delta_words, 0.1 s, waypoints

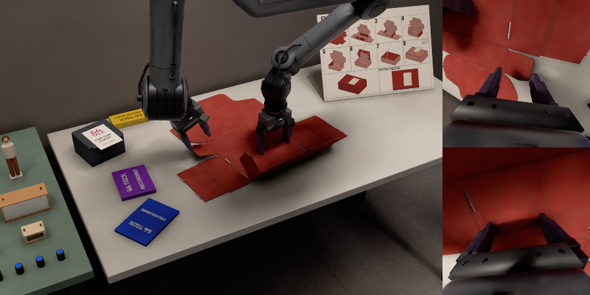R 153 1031 1433, 0 100 0, -82 0 -57, 94. L -82 984 1402, 28 94 20, -77 35 -54, 60. Base. Camera 1045, -1 59 81, 100 1 0

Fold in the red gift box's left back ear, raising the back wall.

R right 3 down 11 near 4 tipaway 0 open 1 L left 2 down 13 near 3 tipnear 2 tipleft 2 B500500501
